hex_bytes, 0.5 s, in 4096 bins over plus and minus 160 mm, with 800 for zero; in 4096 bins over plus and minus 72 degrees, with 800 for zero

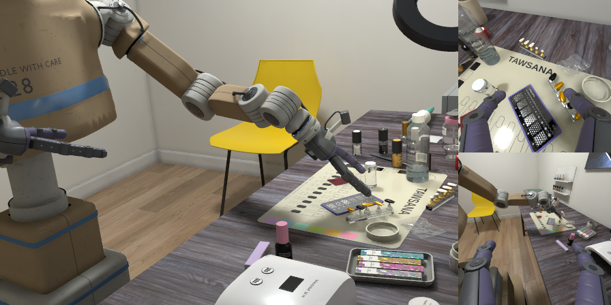R -275 236 843, 71 34 61, 64 4 -77, 126, tips 0 -74 146, 0 74 147. L 245 432 1061, 69 72 -7, -14 4 -99, 99, tips 0 58 146, 0 -57 147. Camera 496, -3 31 95, 100 9 0

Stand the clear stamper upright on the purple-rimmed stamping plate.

8008008008008008000008008008008008008008727DA7877FB80080664180075F801800893800
